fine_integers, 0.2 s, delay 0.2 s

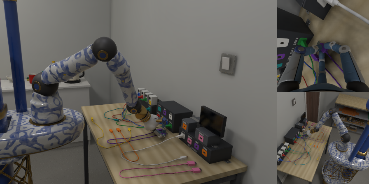R 621 -107 14, 71 5 -71, -70 -7 -71, 9, tips 0 -10 143, 13 4 144, -13 3 144. Base. Camera 59 -1050 547, 38 88 -27, 92 -39 4
62122,-10690,1442,-18333,16667,-7088,920,0,-1047,14301,1327,354,14414,-1317,333,14370,0,0,0

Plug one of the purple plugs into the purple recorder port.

62049,-10596,4133,-18346,16680,-7063,0,0,-459,13966,-471,-233,13414,481,-158,13375,21,-3,2
